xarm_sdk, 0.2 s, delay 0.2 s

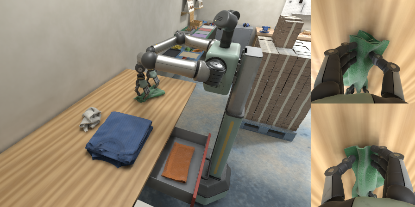R 569 -92 889, -13 -2 -99, -99 -3 13, 36, tips 0 -28 145, 23 26 147, 0 26 147, -23 26 147. L 571 107 895, -6 -1 -100, 100 2 -6, 28, tips 0 23 145, 23 -23 147, 0 -22 146, -23 -23 147. Base. Camera 10 1190 1635, 32 -77 -55, -92 -40 3
right.set_servo_cartesian([569.5, -92.3, 888.7, 172.3, -0.6, -88.3])
right.set_gripper_position(246)
right.move_thumb(0.0, -28.0, 145.0)
right.move_index(23.0, 26.2, 146.7)
right.move_middle(0.0, 26.2, 146.7)
right.move_ring(-23.0, 26.4, 146.7)
left.set_servo_cartesian([571.3, 107.2, 895.1, -176.7, 0.3, 91.2])
left.set_gripper_position(190)
left.move_thumb(0.0, 23.5, 144.9)
left.move_index(23.0, -22.7, 146.9)
left.move_middle(0.0, -22.4, 146.2)
left.move_ring(-23.0, -23.3, 146.6)
base.move(0.0, 0.0, 0.0)

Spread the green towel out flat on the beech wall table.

right.set_servo_cartesian([571.0, -91.9, 887.6, 169.5, -0.3, -88.3])
right.set_gripper_position(249)
right.move_thumb(0.0, -28.0, 144.9)
right.move_index(23.0, 26.3, 146.6)
right.move_middle(0.0, 26.3, 146.7)
right.move_ring(-23.0, 26.1, 146.7)
left.set_servo_cartesian([573.6, 107.0, 894.9, -174.7, 0.3, 91.2])
left.set_gripper_position(242)
left.move_thumb(0.0, 26.5, 144.9)
left.move_index(23.0, -25.2, 146.9)
left.move_middle(0.0, -24.9, 146.2)
left.move_ring(-23.0, -25.8, 146.6)
base.move(-0.2, 0.0, 0.0)
